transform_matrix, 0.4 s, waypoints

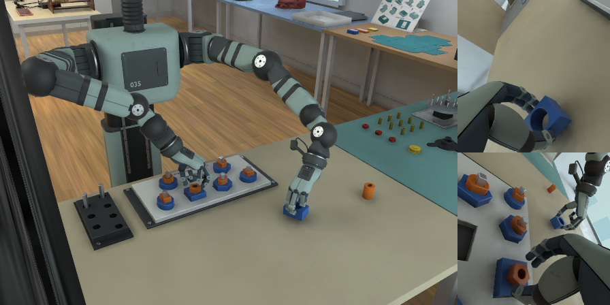R 459 3 63, 0 2 -100, 58 81 2, 37, tips 12 14 105, 20 64 106, 5 64 105, -8 35 53. L 658 209 37, 0 0 -100, -41 91 0, 34, tips 13 -17 104, 20 -64 105, 5 -63 105, -8 -34 53. Base. Camera 1344 -406 698, -75 44 -49, 50 87 1
right matrix: -0.813 0.583 0.000 0.459 0.582 0.813 0.020 0.003 0.011 0.016 -1.000 0.063; gripper: 0.037; thumb: 0.012 0.014 0.105; index: 0.020 0.064 0.106; middle: 0.005 0.064 0.105; ring: -0.008 0.035 0.053
left matrix: -0.914 -0.406 0.002 0.658 -0.406 0.914 0.000 0.209 -0.002 -0.001 -1.000 0.037; gripper: 0.034; thumb: 0.013 -0.017 0.104; index: 0.020 -0.064 0.105; middle: 0.005 -0.063 0.105; ring: -0.008 -0.034 0.053
base: 0.000 0.000 0.000

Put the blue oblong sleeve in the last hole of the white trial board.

right matrix: -0.881 0.474 -0.001 0.436 0.474 0.881 0.018 -0.045 0.009 0.015 -1.000 0.088; index: 0.019 0.064 0.106; ring: -0.008 0.034 0.054
left matrix: -0.815 -0.579 0.019 0.626 -0.578 0.816 0.008 0.191 -0.020 -0.004 -1.000 0.096; gripper: 0.019; thumb: 0.016 -0.052 0.090; index: 0.018 -0.043 0.100; middle: 0.004 -0.044 0.099; ring: -0.008 -0.034 0.050
